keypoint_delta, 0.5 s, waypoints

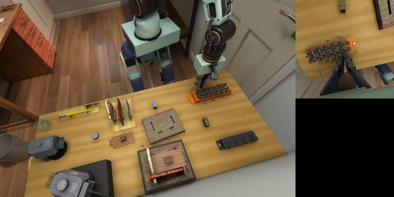R 208 570 404, 1 100 0, -97 1 -24, 7. Base. Camera 619, -7 86 51, 100 8 0

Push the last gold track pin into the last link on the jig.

R501500500513500503484500496 B500500500
